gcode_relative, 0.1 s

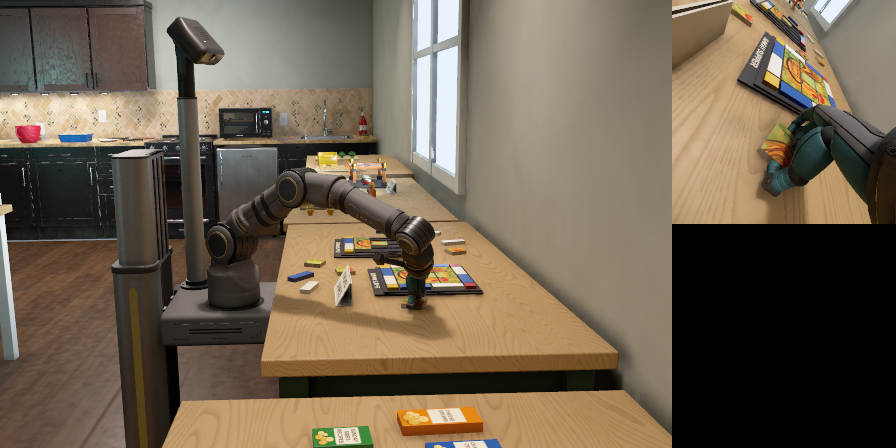R 485 -209 1, -8 4 -100, 39 92 0, 29, tips 13 10 91, 13 68 92, 5 36 62. Base. Camera 256 -1680 476, 4 98 -19, 100 -4 -1

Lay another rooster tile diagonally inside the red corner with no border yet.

G91 G1 X0.0 Y0.0 Z0.0 A0.0 B0.0 C0.0 S27.0
M100 (thumb) -0.4 -2.7 0.5
M100 (index) 0.0 2.8 0.5
